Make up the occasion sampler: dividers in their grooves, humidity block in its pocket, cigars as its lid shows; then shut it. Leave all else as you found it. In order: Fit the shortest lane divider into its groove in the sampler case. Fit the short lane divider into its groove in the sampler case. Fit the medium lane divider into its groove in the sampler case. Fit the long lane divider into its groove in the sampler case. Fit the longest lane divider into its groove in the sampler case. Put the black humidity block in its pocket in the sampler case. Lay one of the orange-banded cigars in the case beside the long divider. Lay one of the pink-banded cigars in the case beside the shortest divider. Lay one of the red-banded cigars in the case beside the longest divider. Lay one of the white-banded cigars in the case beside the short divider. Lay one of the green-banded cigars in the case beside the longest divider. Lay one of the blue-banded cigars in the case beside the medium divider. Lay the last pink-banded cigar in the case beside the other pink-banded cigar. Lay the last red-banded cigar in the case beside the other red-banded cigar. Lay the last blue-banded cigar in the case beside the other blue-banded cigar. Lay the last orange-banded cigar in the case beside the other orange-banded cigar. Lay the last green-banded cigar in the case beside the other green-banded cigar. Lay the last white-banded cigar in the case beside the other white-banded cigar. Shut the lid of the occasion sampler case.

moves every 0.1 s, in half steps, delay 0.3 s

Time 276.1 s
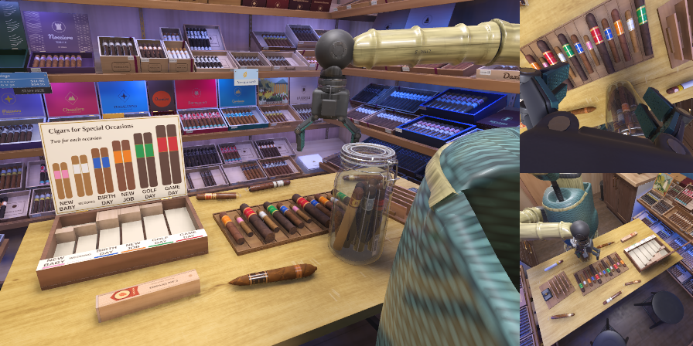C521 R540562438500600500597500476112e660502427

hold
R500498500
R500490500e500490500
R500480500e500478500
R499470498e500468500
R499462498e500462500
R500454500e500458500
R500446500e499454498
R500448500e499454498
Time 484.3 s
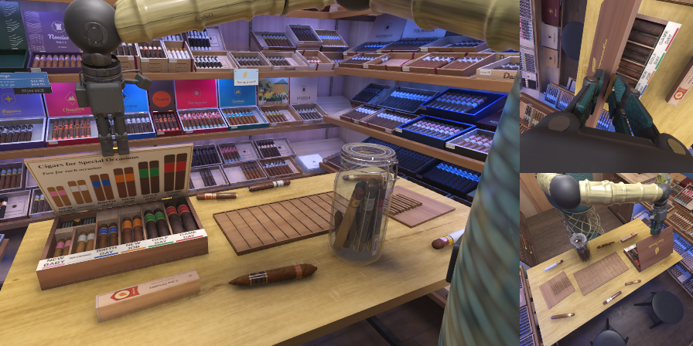C521 R425554407485593534537537415020e545471422

R519580451520500507505e465522489
R515584459521500509500
R514588466521500509503
R511580476518500507500
R506568484515500505500
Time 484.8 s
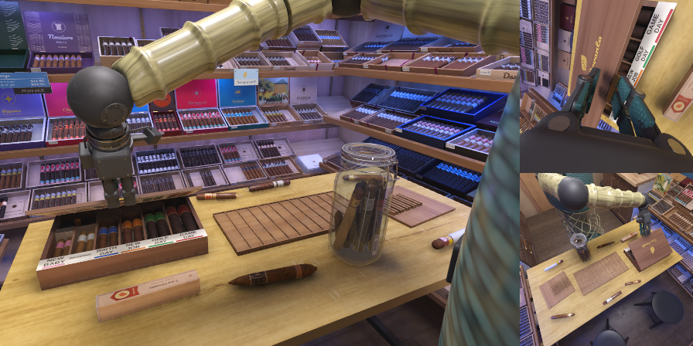C521 R431572393479584549534554423032e540475421

R502552490510500502500
R502540495
R503528497501500502500
R502520499
R500512500
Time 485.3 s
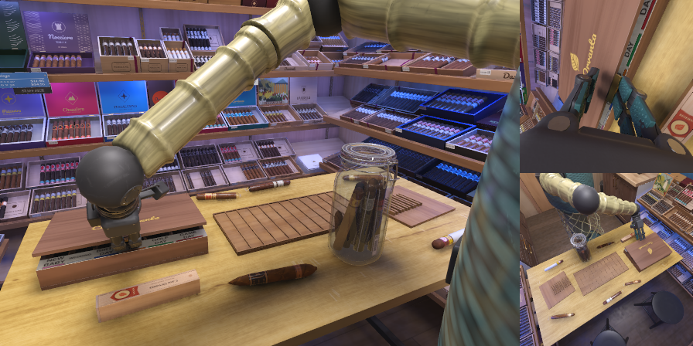C521 R433591388474576560530565431036e530484417

R500508500
R500508500
R500508500
R500506500e498510501
R500504500e504510505
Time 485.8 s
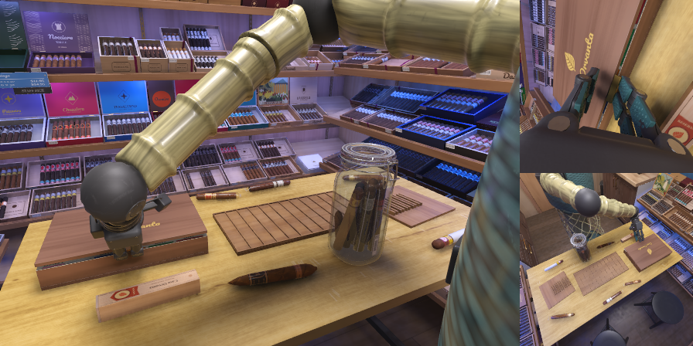C521 R434596388474576560530566431036e528488417

R500506500
R500506500
R499504498
R499506498
hold
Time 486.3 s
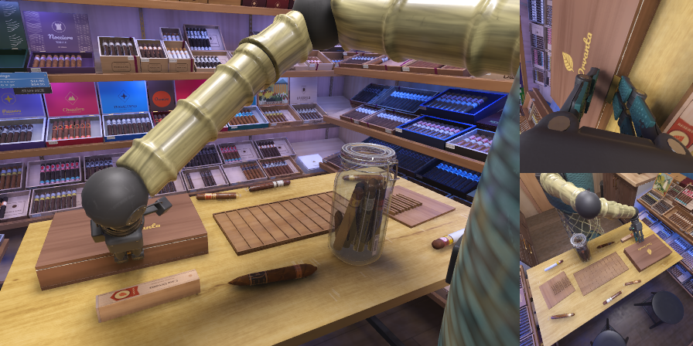C521 R434598388474576560530566431035e528490417

hold
hold
hold
R505488487500500500520
R510472476497500499540
R510450476490500496500
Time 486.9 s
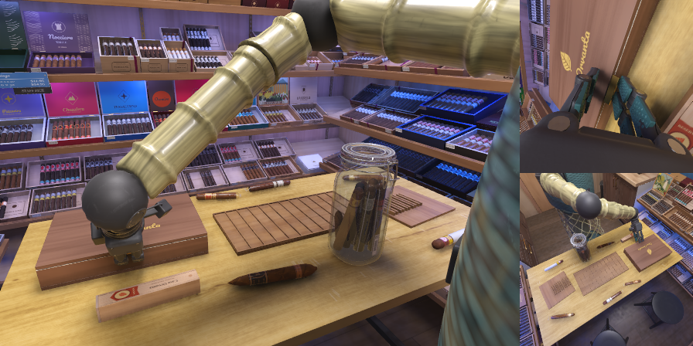C521 R434599388474575560530566431035e528490417

R508432484482500493534
R505420491474500489500
R500412496470500486518
R499410498468500485500e549466519
R499412498466500486512e547480519
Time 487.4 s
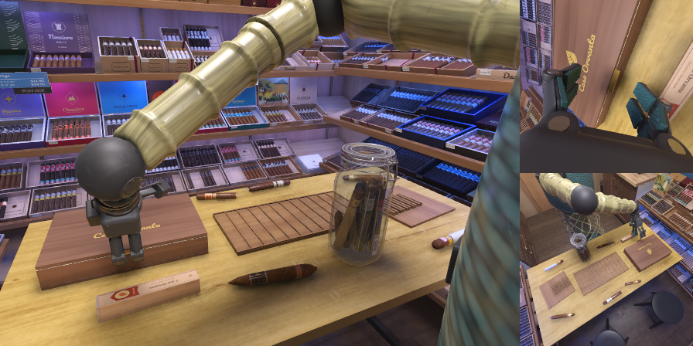C521 R436584383478583550533555423090e534481419

R502426499471500488500
R500442500479500491500
R499468498489500494500
hold
hold
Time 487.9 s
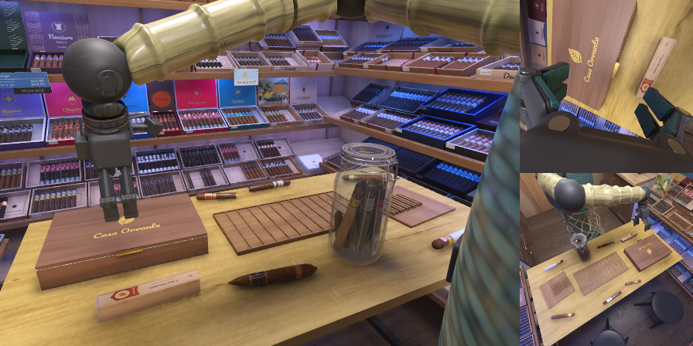C521 R436564382488595527538530413112e544474423

hold
hold
hold
hold
hold
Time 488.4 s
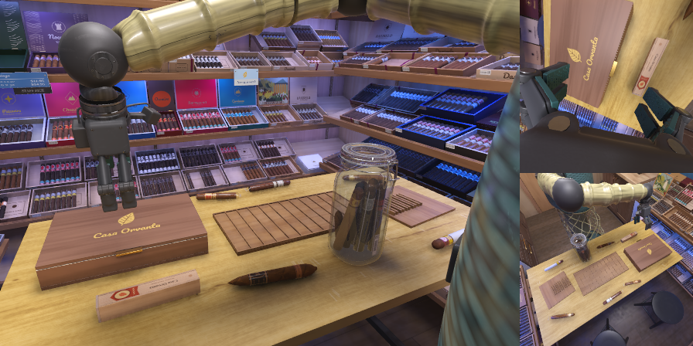C521 R436562382489596526539528412112e544474423

hold
hold
hold
hold
hold
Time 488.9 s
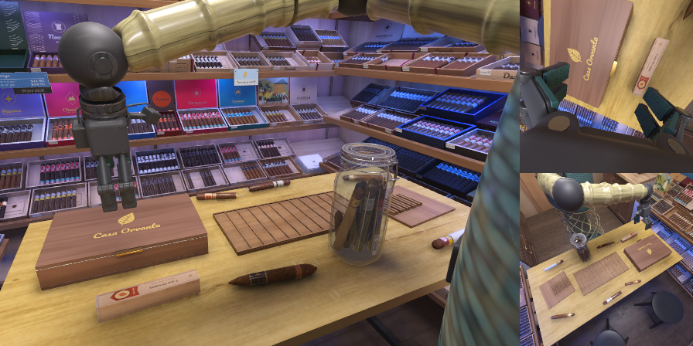C521 R436562382489596526539528412112e544474423

done
